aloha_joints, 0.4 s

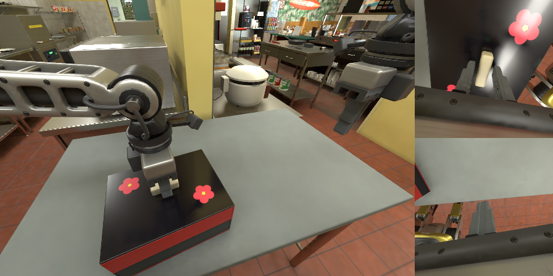R joints 104 68 -75 112 -73 114 31, 360 -310 251, 0 0 -100, 30 -95 0, 0. L joints 106 29 -97 118 -77 85 15, 340 64 138, -1 1 -100, -95 -30 0, 32. Torso joints 405. Base. Camera 126 -9 431, 78 -8 -62, -10 -99 0
[1.847, 0.504, -1.687, 2.062, -1.343, 1.481, 0.265, 0.29, 1.823, 1.194, -1.301, 1.958, -1.274, 1.992, 0.538, 0.00, 0.405, 0.000, 0.000, 0.000]

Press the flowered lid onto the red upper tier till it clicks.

[1.946, 0.591, -1.588, 2.067, -1.201, 1.597, 0.210, 0.63, 1.822, 1.194, -1.301, 1.959, -1.274, 1.991, 0.539, 0.00, 0.405, 0.000, 0.000, 0.000]
